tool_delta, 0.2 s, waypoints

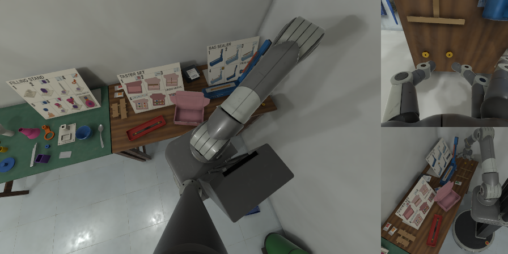R 544 794 608, 17 98 4, -27 1 96, 37, tips 0 -33 175, 30 121 160, 0 27 177, -30 123 159. Camera 913, 0 93 36, 100 0 0

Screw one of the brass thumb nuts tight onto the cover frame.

R485514530498498499501t500501500i500505496m500502500r500503498
